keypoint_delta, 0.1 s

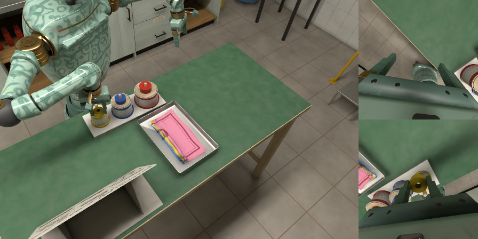R -289 911 721, -1 100 0, -96 -1 -28, 41. L 53 889 1203, 17 98 -6, -34 0 -94, 110. Base. Camera 1905, 4 80 60, 100 -5 0

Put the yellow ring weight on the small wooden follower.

R492496518490500498509500503 L500500500 B500500500
